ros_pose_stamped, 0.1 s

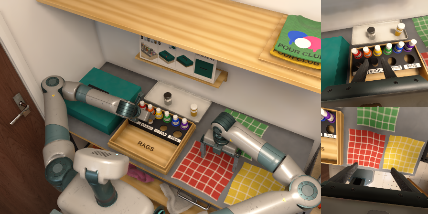R 476 -215 195, 0 0 -100, 0 -100 0, 128. L 605 222 106, 58 0 -82, 0 -100 0, 46. Base. Camera -209 -431 1404, 52 37 -77, 51 -86 -7
right_pose: {position: {x: 0.4761, y: -0.2151, z: 0.1953}, orientation: {x: 1.000, y: 0.000, z: -0.001, w: 0.000}}
right_gripper: {position: 0.1280}
left_pose: {position: {x: 0.6055, y: 0.2215, z: 0.1056}, orientation: {x: 0.953, y: -0.001, z: 0.303, w: 0.002}}
left_gripper: {position: 0.0460}
base: {forward: 0.0000, left: 0.0000, turn_left: 0.000}

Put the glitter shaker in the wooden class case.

right_pose: {position: {x: 0.4761, y: -0.2152, z: 0.1952}, orientation: {x: 1.000, y: 0.000, z: -0.001, w: 0.000}}
left_pose: {position: {x: 0.6078, y: 0.2119, z: 0.1317}, orientation: {x: 0.953, y: -0.001, z: 0.302, w: 0.002}}
left_gripper: {position: 0.0490}
base: {forward: 0.0000, left: -0.0001, turn_left: 0.000}
